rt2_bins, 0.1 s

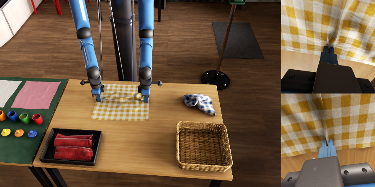R 430 -21 14, 0 0 -100, 99 17 0, 3. L 379 273 14, 0 0 -100, -99 -16 0, 3. Base. Camera 1403 510 1156, -67 -18 -72, -22 97 -3

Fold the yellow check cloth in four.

0 127 128 135 128 126 126 242 128 128 135 128 126 126 251 128 128 128
